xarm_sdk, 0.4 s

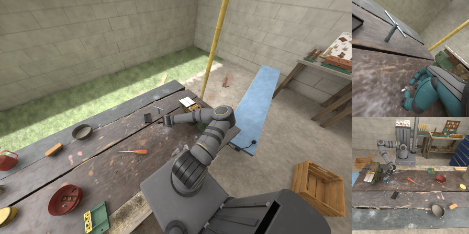R 424 -192 814, 0 0 -100, 56 -83 0, 8, tips 14 24 90, 15 54 92, 6 36 62. Base. Head -38 52. Camera -1 111 1560, 49 -39 -78, -62 -78 0
arm.set_servo_cartesian([423.9, -191.7, 813.8, 179.9, -0.1, 34.0])
arm.set_gripper_position(87)
arm.move_thumb(14.4, 24.5, 90.5)
arm.move_index(14.8, 54.3, 91.6)
arm.move_middle(5.7, 36.4, 61.5)
base.move(0.0, 0.0, 0.0)
head.move(-38.3, 51.5)

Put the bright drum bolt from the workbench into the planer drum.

arm.set_servo_cartesian([425.9, -189.6, 813.5, 179.9, -0.1, 34.0])
arm.set_gripper_position(10)
arm.move_thumb(14.4, 29.5, 90.4)
arm.move_index(14.8, 49.4, 91.7)
arm.move_middle(5.7, 36.4, 62.5)
head.move(-38.2, 51.5)
